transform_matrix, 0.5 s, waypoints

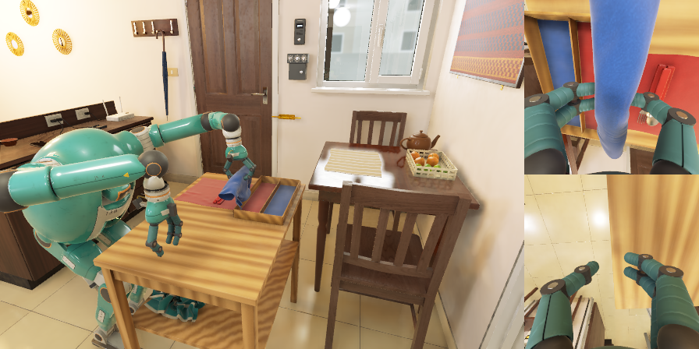R 576 -281 879, -1 0 -100, 1 100 0, 35, tips 0 -27 146, 12 25 146, -12 25 146. L 611 182 882, 15 0 -99, -99 -2 -15, 34, tips 0 26 130, 12 -25 131, -12 -25 131. Base. Camera 1026 -809 1356, -29 88 -39, 95 31 -1
right matrix: -1.000 0.009 -0.006 0.576 0.009 1.000 -0.003 -0.281 0.006 -0.003 -1.000 0.879; gripper: 0.035; thumb: 0.000 -0.027 0.146; index: 0.012 0.025 0.146; middle: -0.012 0.025 0.146
left matrix: 0.023 -0.989 0.147 0.611 -1.000 -0.024 -0.003 0.182 0.007 -0.147 -0.989 0.882; gripper: 0.034; thumb: 0.000 0.026 0.130; index: 0.012 -0.025 0.131; middle: -0.012 -0.025 0.131
base: 0.000 0.000 0.000

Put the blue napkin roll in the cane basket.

right matrix: -1.000 0.009 -0.007 0.576 0.009 1.000 -0.003 -0.281 0.007 -0.003 -1.000 0.879; index: 0.012 0.026 0.147; middle: -0.012 0.026 0.147
left matrix: 0.023 -0.989 0.149 0.611 -1.000 -0.024 -0.003 0.182 0.007 -0.149 -0.989 0.882; gripper: 0.019; thumb: 0.000 0.017 0.127; index: 0.012 -0.017 0.128; middle: -0.012 -0.017 0.128
base: 0.012 0.019 0.000
